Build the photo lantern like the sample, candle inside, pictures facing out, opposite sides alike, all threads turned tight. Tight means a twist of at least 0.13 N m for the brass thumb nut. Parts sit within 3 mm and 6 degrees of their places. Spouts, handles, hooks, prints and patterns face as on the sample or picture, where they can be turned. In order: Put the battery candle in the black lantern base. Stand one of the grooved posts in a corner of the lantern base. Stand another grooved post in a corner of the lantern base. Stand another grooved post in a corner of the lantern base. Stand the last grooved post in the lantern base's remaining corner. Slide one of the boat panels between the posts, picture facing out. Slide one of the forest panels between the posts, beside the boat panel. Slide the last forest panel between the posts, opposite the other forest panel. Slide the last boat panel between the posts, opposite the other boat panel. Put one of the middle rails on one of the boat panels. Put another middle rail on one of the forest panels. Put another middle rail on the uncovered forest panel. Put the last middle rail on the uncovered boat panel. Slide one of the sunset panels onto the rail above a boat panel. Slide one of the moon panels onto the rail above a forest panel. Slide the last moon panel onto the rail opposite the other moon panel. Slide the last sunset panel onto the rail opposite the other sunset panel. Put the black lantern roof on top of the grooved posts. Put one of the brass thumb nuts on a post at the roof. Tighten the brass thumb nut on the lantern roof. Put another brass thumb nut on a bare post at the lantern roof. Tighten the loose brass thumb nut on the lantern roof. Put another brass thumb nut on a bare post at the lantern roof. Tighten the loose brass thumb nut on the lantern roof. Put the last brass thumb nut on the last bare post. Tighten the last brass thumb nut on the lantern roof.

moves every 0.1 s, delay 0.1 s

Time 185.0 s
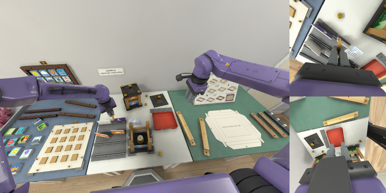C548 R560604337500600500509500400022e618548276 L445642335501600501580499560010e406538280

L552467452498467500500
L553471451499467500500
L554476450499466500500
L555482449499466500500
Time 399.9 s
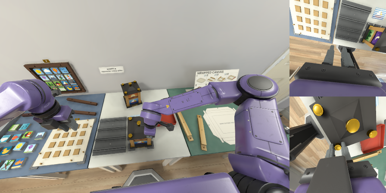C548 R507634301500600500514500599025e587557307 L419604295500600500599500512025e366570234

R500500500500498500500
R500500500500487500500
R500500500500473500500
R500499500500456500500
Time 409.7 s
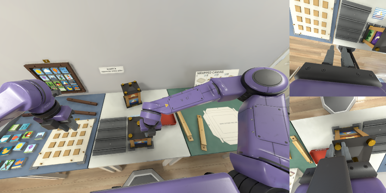C548 R507634301500600500403500475025e585550305 L419604295500600500599500512025e366570234

R500499500500434500500
R500500499500434500500
R500500500499434500500
R500500500499434500500
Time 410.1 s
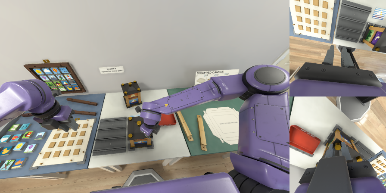C548 R506634301501600500448500415025e584548304 L419604295500600500599500512025e366570234

R501500500499434500500
R500500500500434501500
R500500500500435501500
R500499500500435500500
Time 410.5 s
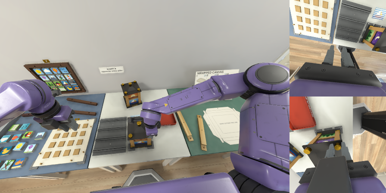C548 R507634301501600499523499403025e583546304 L419604295500600500599500512025e366570234

R501499500500434500500
R500500500500434500500
R500500500500434500500
R500500500500434500500
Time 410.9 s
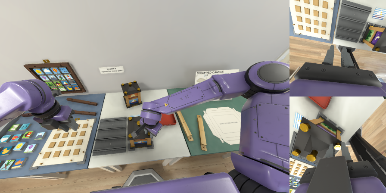C548 R507634301500600500584500446025e583544303 L419604295500600500599500512025e366570234

R500500500500434500500
R500500500500434500500
R500500500500435500500
R500500500500436500500
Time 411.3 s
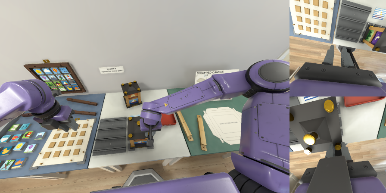C548 R506634301500600500598500521025e582543303 L419604295500600500599500512025e366570234

R500500499500443500500
R500500499500453500500
R500500500500470500500
hold
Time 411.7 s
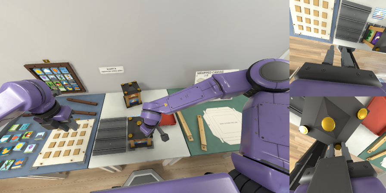C548 R506634301500600500562500578025e582542303 L419604295500600500599500512025e366570234

hold
R501500500500500499490
hold
hold
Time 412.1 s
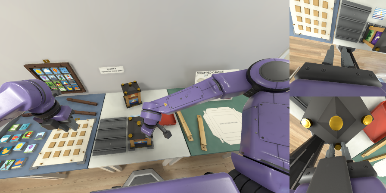C548 R506634301500600500551500586023e582542303 L419604295500600500599500512025e366570234

R500499500500500500500
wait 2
R500499500500513500500
R500499500500527500500
R500500500500545500500
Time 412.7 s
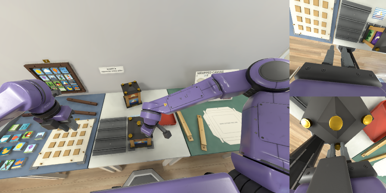C548 R507634301500600500554500584020e582542303 L419604295500600500599500512025e366570234

R500500500500556500500
R500500500500563500500
R500500500500565500500
R500500500500566500500
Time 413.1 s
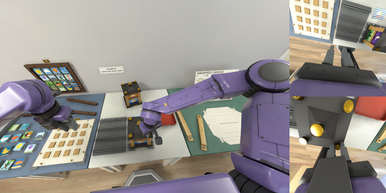C548 R506634301500600499592500540019e582543303 L419604295500600500599500512025e366570234

R500500500500566500500
R500500500500566500500
R500500500500565500500
R500500500500565499500
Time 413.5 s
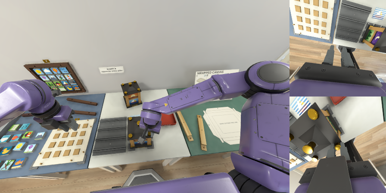C548 R506634301500600499593500464019e583545303 L419604295500600500599500512025e366570234

R500500500500566499500
R500500500500566499500e500501501
R500500500500566500500
R500500500500566500500
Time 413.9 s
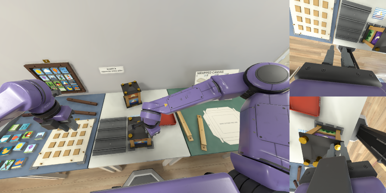C548 R506634301501600500542499409019e583546304 L419604295500600500599500512025e366570234

R500500500500566500500
R500500500500566500500
R500500500501566500500
R500500500501566500500
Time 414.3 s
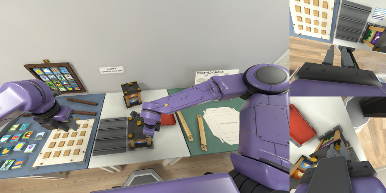C548 R506634301500600499466499406019e584547304 L419604295500600500599500512025e366570234

R500500500500566500500
R500500500500565500500
R500500500500565500500
R500500500500566500500
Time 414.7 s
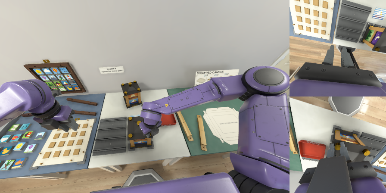C548 R506634301500600500410500457019e585549305 L419604295500600500599500512025e366570234

R500500500500566500500
R500500500500566500500
R500500500500566500500
R500500500500566500500
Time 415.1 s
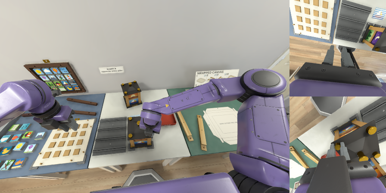C548 R506634301500600500405500532019e586552306 L419604295500600500599500512025e366570234

R500500500500566500500
R500500500500566500500
R500500500500564500500
R500500500500557500500
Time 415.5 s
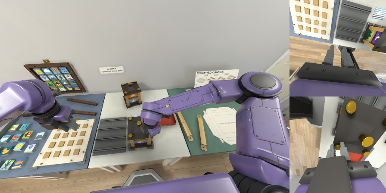C548 R506634301500600500455500589019e587555306 L419604295500600500599500512025e366570234

R500500500500546500510
R500500500500530500506
hold
hold
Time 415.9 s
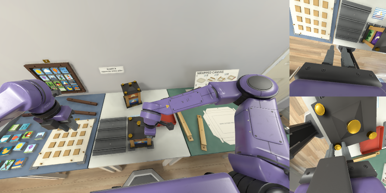C548 R506634301500600500512500599025e587557307 L419604295500600500599500512025e366570234

R500500499500498500500
R500499499500486500500
R500499499500472500500
R500499500500454500500
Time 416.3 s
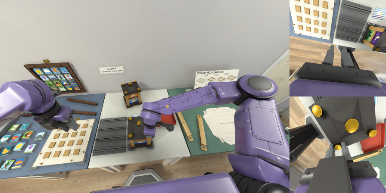C548 R506634301500600500512500599025e587557307 L419604295500600500599500512025e366570234

R501500500500442500500
R501500500500434500500
R500500500500432500500
R500499500500431500500
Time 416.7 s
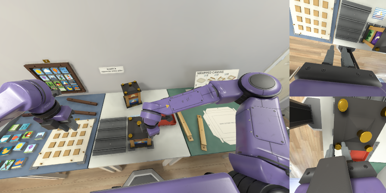C548 R507634301500600500453500588025e587555306 L419604295500600500599500512025e366570234

R500499500500432500500
R500499500500431500500
R500500500499431500500
R500500500500431500500
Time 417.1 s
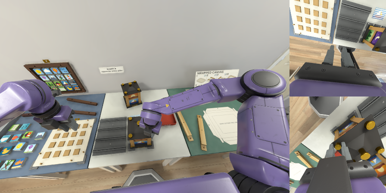C548 R507634301500600500404500527025e586552305 L419604295500600500599500512025e366570234

R500500500500432500500
R500500500500432500500
R500500500500431500500
R500500500500431500500
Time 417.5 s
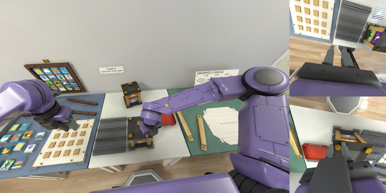C548 R507634301500600500414500449025e585549305 L419604295500600500599500512025e366570234

R500500500500431500500
R500500500500431500500
R500500500500431500500
R500500499499432500500
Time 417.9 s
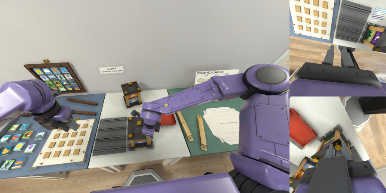C548 R506634301500600500478500402025e584547304 L419604295500600500599500512025e366570234

R500500500499432500500
R500499500499432500500
R501500500500431500500
R501500500500431500500
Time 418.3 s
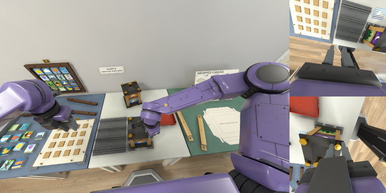C548 R506634301500600500555499417025e583545304 L419604295500600500599500512025e366570234

R500500500500431500500
R500500500500431500500
R500500500500433500500
R500500500500440500500
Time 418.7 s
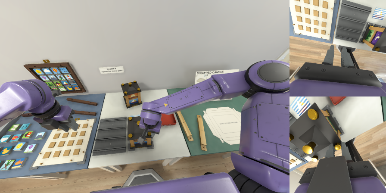C548 R506634301500600500599500483025e582544303 L419604295500600500599500512025e366570234

R500500500499451500500
R500500500499469500500
hold
hold
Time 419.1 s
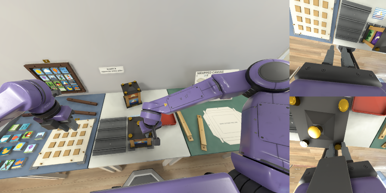C548 R507634301500600499590500543025e582543303 L419604295500600500599500512025e366570234

R500499500500499500475
hold
hold
hold
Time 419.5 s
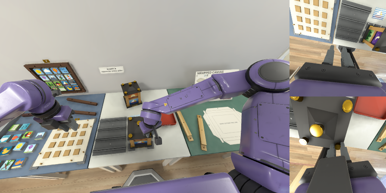C548 R507634301500600499588500547020e582543303 L419604295500600500599500512025e366570234

hold
hold
R500500500500513500500
R500500500501527500500
R500500500501543500500
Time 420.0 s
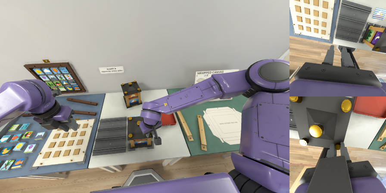C548 R506634301500600499591500541020e582543303 L419604295500600500599500512025e366570234

R500500500501554500500
R500500500500560500500
R500500500500562500500
R500500500500563500500
